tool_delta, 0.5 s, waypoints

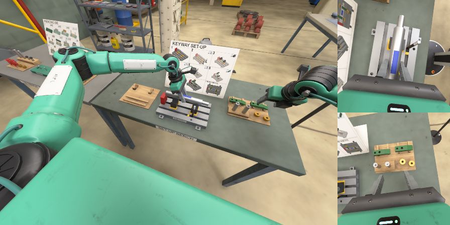R 454 393 373, 14 88 45, 96 0 -29, 60. L 87 464 478, 39 91 -15, -36 0 -93, 32. Base. Camera 564, 0 78 63, 100 0 0

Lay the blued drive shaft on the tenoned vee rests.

R499500499 L500502509500500500490 B500500500
